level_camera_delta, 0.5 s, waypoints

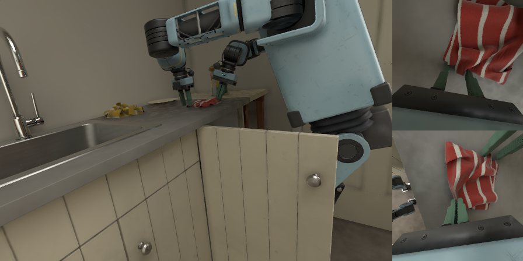R 98 121 1009, -39 92 0, -77 -33 54, 3. L -61 132 999, 8 99 6, 66 -1 -75, 38. Base. Camera 1064, -3 26 96, 99 12 0

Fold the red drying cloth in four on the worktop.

R500500500501500500515 L500497500500499500500 B499500500
